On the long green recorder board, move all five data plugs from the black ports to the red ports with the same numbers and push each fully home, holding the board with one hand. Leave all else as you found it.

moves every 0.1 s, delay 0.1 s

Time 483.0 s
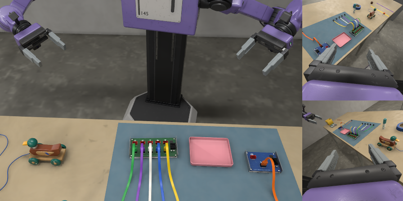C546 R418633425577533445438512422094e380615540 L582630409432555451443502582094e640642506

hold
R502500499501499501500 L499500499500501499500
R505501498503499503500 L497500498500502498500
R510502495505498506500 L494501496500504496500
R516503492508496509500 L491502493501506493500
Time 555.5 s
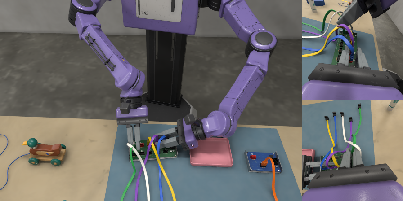C546 R491673358507576436401500490010e440612460 L507682371409541498497499600023e599633439

R510504511
R509504512
R506505511
R504505509
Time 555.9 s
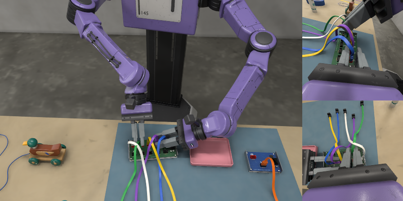C546 R494674363507576436401500490010e438610460 L507682371409541498497499600023e599633439

R502504506
R501504502
R500504500
hold
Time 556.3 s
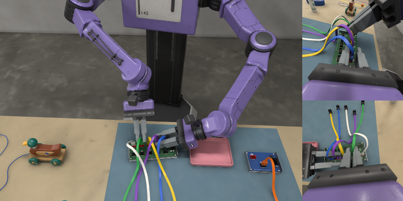C546 R495674366507576436401500490010e437609460 L507682371409541498497499600023e599633439

hold
hold
hold
hold
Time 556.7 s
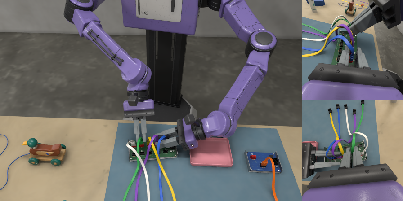C546 R495674366507576436401500490010e437609460 L507682371409541498497499600023e599633439

R500504497
R500507497
R500509497
R500511497
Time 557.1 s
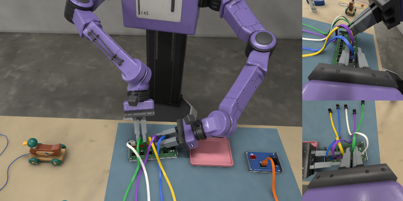C546 R495675366507576436401500490010e437610460 L507682371409541498497499600023e599633439

R500515498
R500518498
R500518498
hold
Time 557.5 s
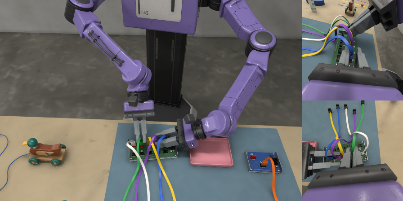C546 R495676366507575434401500490010e437611460 L507682371409541498497499600023e599633439

R500510497
R500505497
hold
R500504497
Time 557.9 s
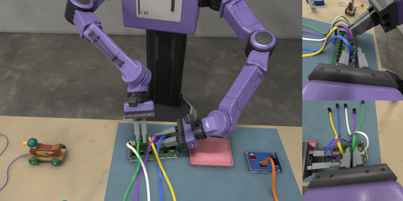C546 R495676366507576435401500490010e437610460 L507682371409541498497499600023e599633439

hold
hold
R500504497501500500510
R500504497501500500507
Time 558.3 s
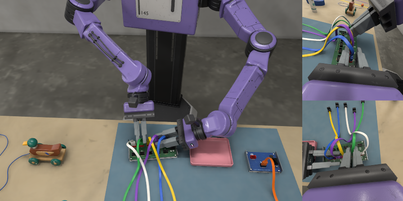C546 R495676366507576436401500490020e438610460 L507682371409541498497499600023e599633439

hold
hold
R499502503
R498500513
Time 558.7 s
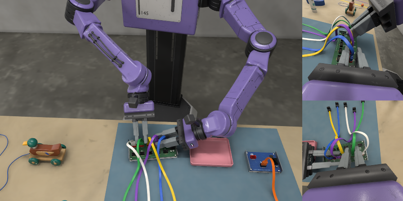C546 R495676366507576436401500490017e437610460 L507682371409541498497499600023e599633439

R497498521
R497499523e481492506
R492501517
R484502506
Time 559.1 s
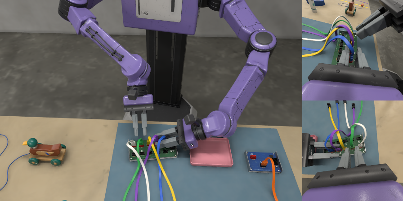C546 R493675374507576436401500490017e431607462 L507682371409541498497499600023e599633439

R480502496
R484502489
R491502488
R497502491
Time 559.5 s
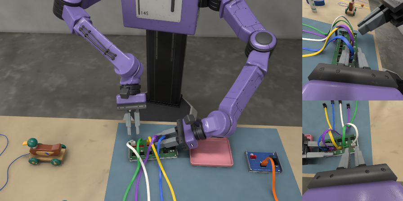C546 R487675373507576436401500490017e427607463 L507682371409541498497499600023e599633439

hold
hold
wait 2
R501502488
R501501479
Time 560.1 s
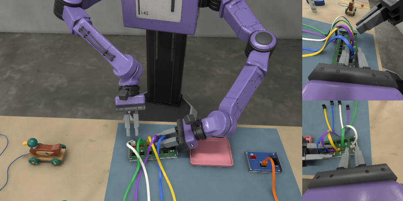C546 R487675372507576436401500490017e428608463 L507682371409541498497499600023e599633439

R501502476
R501503481
R501504488
R500504493
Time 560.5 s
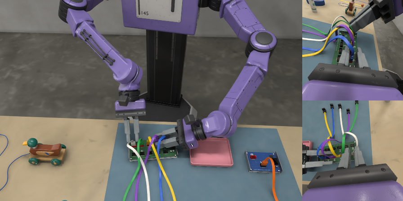C546 R488675366507577436401500490016e433610461 L507682371409541498497499600023e599633439

R499505495
hold
hold
R500504497
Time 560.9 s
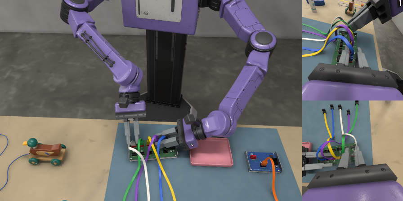C546 R488676365507577436401500490017e433611461 L507682371409541498497499600023e599633439

R500504497500500500496
hold
R500505497
hold
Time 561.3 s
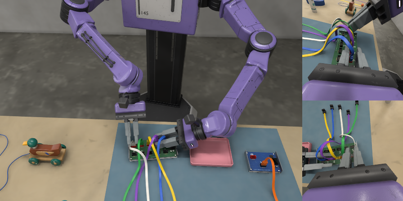C546 R488676365507576436401500490013e433611461 L507682371409541498497499600023e599633439

hold
hold
R500505497501500500487
hold
hold
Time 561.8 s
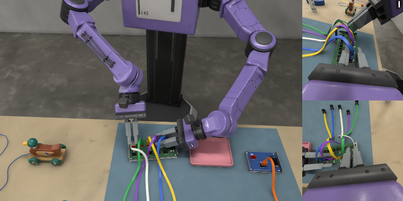C546 R488676365507576436401500490010e433611461 L507682371409541498497499600023e599633439

hold
hold
hold
R501507498
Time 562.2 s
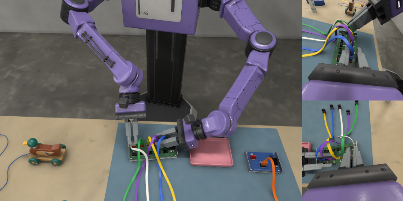C546 R488676365507576436401500490010e433611461 L507682371409541498497499600023e599633439

R502509499
R502512499
R502514499
R501515499
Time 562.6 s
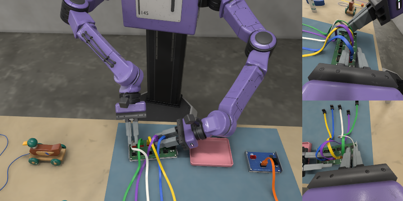C546 R488676365506575435401500490010e433611461 L507682371409541498497499600023e599633439

R501514499
R500509498
R501505497
R501504497
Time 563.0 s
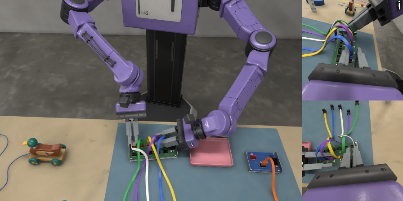C546 R488676365507576435401500490010e433611461 L507682371409541498497499600023e599633439

hold
hold
R501504497500500500510
R501504497501500500507
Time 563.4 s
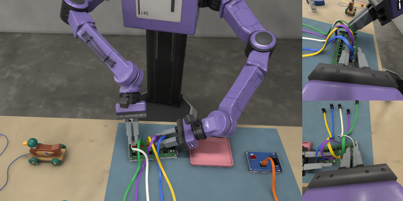C546 R488676365506576436401500490020e433611461 L507682371409541498497499600023e599633439

R500503497
hold
R500502499
R499500508
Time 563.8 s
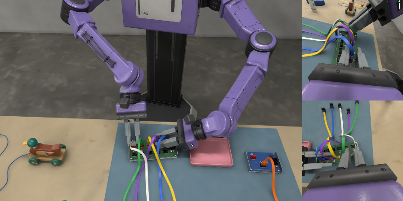C546 R488676365506577436401500490017e433611461 L507682371409541498497499600023e599633439

R498497518 L501514500
R497495524503500500500 L501507501
R497492524506500500500 L502499501
R495484521509500501500 L509494498502496497500
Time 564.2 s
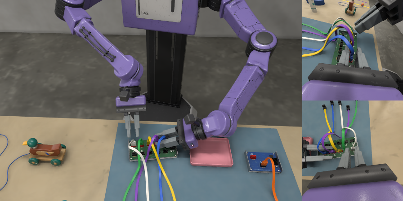C546 R488674373506578438401500490017e428606463 L507682371409542498497498600023e600632439

R492474519510500501500 L518489497501493498500
R489465518510500501500 L531485500500494499500
R487462517509500501533 L541482503500497500500
R487469512507500501500 L547475504
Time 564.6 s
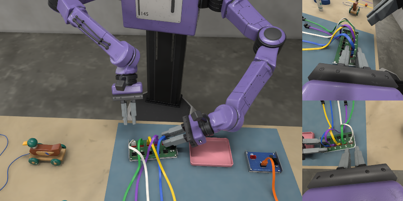C546 R484664380505585447401500490025e423598467 L517677371410544492490498599023e609629443

R488478507 L547468504501500500527
R492487503 L539463503
R495492503 L527465503
L514476502
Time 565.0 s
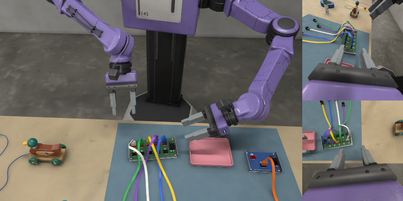C546 R481657382505587450401500490050e421595469 L532665372411544492490497599050e619623449

R498499500 L506489501
L501498500
hold
hold
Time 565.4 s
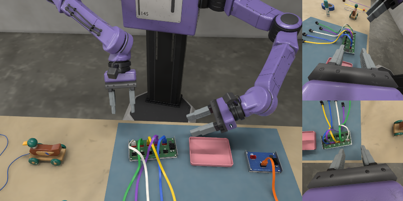C546 R480657382505587450401500490050e421595469 L533662372411544492490497599050e620622449

hold
hold
R500500501 L500500500
R500498502
R500497503
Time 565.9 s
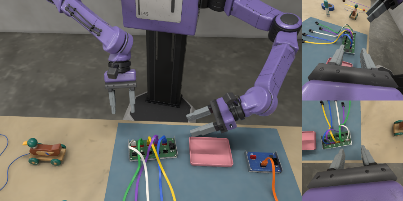C546 R480657382505587450401500490050e421594469 L533662372410544493490497599050e620622449

hold
hold
hold
hold
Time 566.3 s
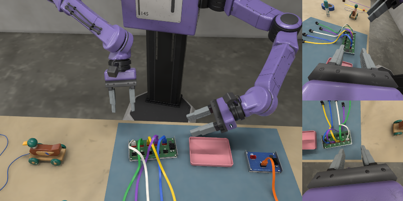C546 R480656383505587450401500490050e420594469 L533662372410544492490497599050e620622449

hold
hold
hold
hold
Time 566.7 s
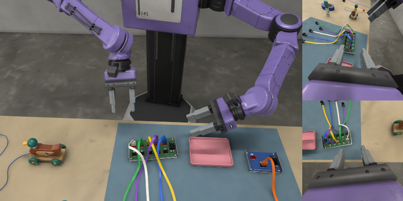C546 R480656382505587450401500490050e420594469 L533662372410544493490497599050e620622449

hold
hold
hold
hold
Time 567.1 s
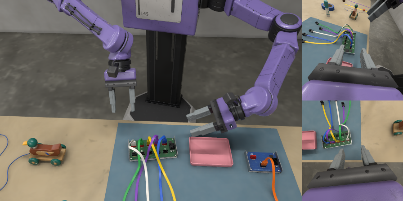C546 R480656382505587450401500490050e420594469 L533662372410544493490497599050e620622449

done
